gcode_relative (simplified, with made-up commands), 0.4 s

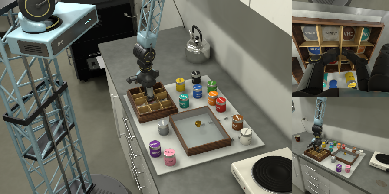R 319 343 70, -8 11 -99, -64 76 13, 0, tips 0 -11 175, 30 123 158, 0 9 178, -30 126 156. Base. Camera 1079 -1110 1204, -39 72 -57, 91 41 -10

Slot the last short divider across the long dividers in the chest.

G91 G1 X0.7 Y-0.1 Z-12.2 A0.0 B0.0 C0.0 S0.4
